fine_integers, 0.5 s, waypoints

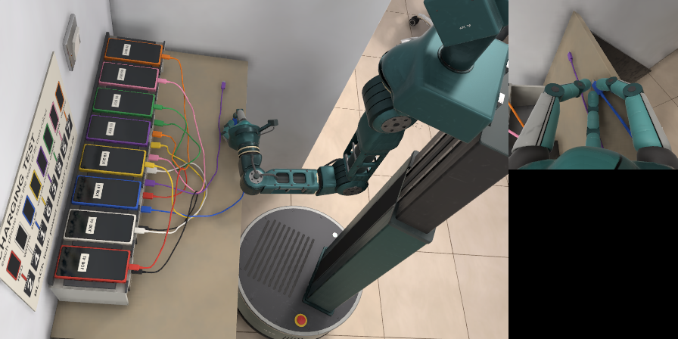R 415 -74 18, 49 -69 -53, -30 44 -85, 12, tips 0 -13 152, 12 7 151, -13 7 152. Base. Camera 205 733 1228, 7 -49 -87, -89 -41 17
41545,-7442,1774,-7540,23976,-13244,1157,0,-1302,15237,1249,721,15139,-1283,741,15159,0,0,0

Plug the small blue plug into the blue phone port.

41561,-7559,1110,-7615,24082,-13159,0,0,-802,14937,449,321,14739,-483,241,14759,-7,1,-1
